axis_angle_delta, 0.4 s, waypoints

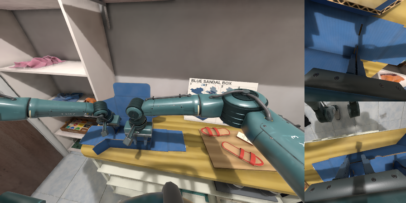R 387 111 105, 2 0 -100, -7 100 0, 36. L 492 301 54, 33 2 -95, -7 100 0, 2. Base. Head 9 35. Camera 113 12 541, 81 13 -57, 15 -99 0

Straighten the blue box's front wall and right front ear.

right position: 1.6 0.0 -2.0; rotation: -0.18 0.68 -0.71 0.9; gripper: 0.0
left position: -0.2 0.0 -1.2; rotation: 0.13 -0.95 -0.28 1.6; gripper: 0.0
base: -0.1 0.0 0.0
